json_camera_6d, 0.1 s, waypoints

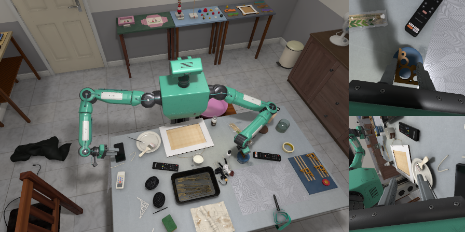R -409 252 1492, 86 9 51, -44 63 63, 42. L 521 253 1563, 40 44 80, 30 76 -57, 40. Base. Camera 1545, -1 -61 -80
{"right": {"position": [-0.409, 0.252, 1.492], "rotation": [0.260, 0.768, -0.586, -0.443, 0.634, 0.634], "gripper": 0.042}, "left": {"position": [0.521, 0.253, 1.563], "rotation": [0.866, -0.471, -0.169, 0.303, 0.762, -0.573], "gripper": 0.040}, "base": [0.000, 0.000, 0.000]}

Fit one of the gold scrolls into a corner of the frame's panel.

{"right": {"position": [-0.408, 0.252, 1.492], "rotation": [0.260, 0.766, -0.588, -0.442, 0.636, 0.633], "gripper": 0.042}, "left": {"position": [0.520, 0.252, 1.562], "rotation": [0.866, -0.471, -0.169, 0.302, 0.762, -0.573], "gripper": 0.037}, "base": [0.000, 0.000, -0.001]}
